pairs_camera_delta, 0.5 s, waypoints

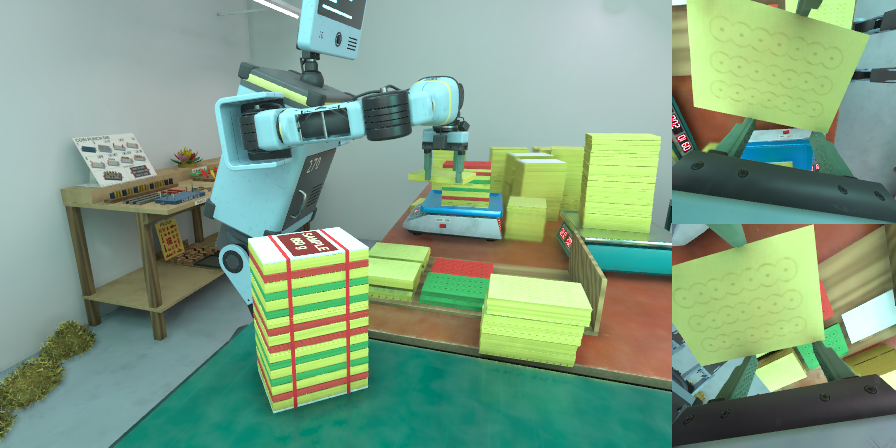R 292 -129 1151, 0 97 24, 81 14 -57, 76. L 321 -166 1282, 3 96 29, -81 -15 56, 75. Base. Camera 464, -2 -96 -27

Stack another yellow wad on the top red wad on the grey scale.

R: position x=+25 y=-43 z=-1 rotation rx=+0.5 ry=+2.0 rz=+0.1 grip=+1 | L: position x=+29 y=-41 z=-6 rotation rx=-0.5 ry=+1.9 rz=+0.5 | base forward=+0 left=+0 turn_left=+0.0
